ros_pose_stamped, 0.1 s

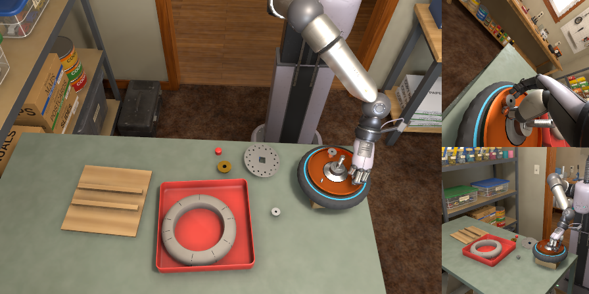R 590 48 123, -1 0 -100, 98 -22 0, 28, tips 12 19 104, 20 60 105, 6 60 106, -8 34 53. Base. Camera 1128 -301 984, -58 -3 -81, -5 100 0
pose: {position: {x: 0.5895, y: 0.0478, z: 0.1234}, orientation: {x: 0.780, y: 0.626, z: -0.003, w: 0.000}}
gripper: {position: 0.0276}
thumb: {thumb_x: 0.0121, thumb_y: 0.0194, thumb_z: 0.1042}
index: {index_x: 0.0199, index_y: 0.0595, index_z: 0.1054}
middle: {middle_x: 0.0055, middle_y: 0.0596, middle_z: 0.1056}
ring: {ring_x: -0.0083, ring_y: 0.0336, ring_z: 0.0535}
base: {forward: 0.0000, left: 0.0000, turn_left: 0.000}

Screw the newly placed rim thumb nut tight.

pose: {position: {x: 0.5874, y: 0.0483, z: 0.1230}, orientation: {x: 0.559, y: 0.829, z: 0.000, w: 0.000}}
gripper: {position: 0.0272}
thumb: {thumb_x: 0.0124, thumb_y: 0.0193, thumb_z: 0.1042}
index: {index_x: 0.0203, index_y: 0.0593, index_z: 0.1053}
middle: {middle_x: 0.0055, middle_y: 0.0597, middle_z: 0.1056}
ring: {ring_x: -0.0083, ring_y: 0.0335, ring_z: 0.0538}
base: {forward: 0.0000, left: -0.0001, turn_left: 0.000}
